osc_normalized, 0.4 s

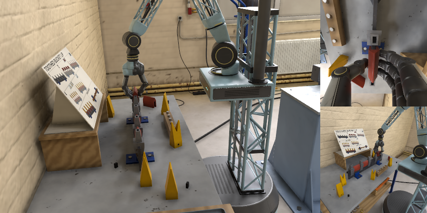R 546 66 166, 2 1 -100, 100 7 2, 21, tips 0 -24 175, 30 20 178, 0 20 178, -30 20 178. Camera 425 1503 660, -1 -93 -37, -100 2 -4

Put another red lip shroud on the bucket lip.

[0.001, 0.005, -0.087, 0.000, -0.007, -0.001, 0.92, 0.000, 0.000, 0.000, 0.000, 0.000, 0.000, 0.000, 0.000, 0.000, 0.000, 0.000, 0.000]
